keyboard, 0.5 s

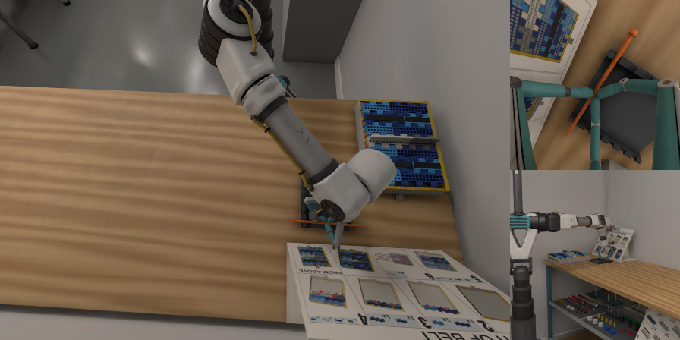R 197 689 80, -1 98 -19, 7 19 98, 5, tips 0 -10 166, 7 5 166, -7 5 166. Base. Camera 682, 0 94 34, 100 0 0

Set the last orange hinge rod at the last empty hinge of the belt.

> d1 r25 w13 x3
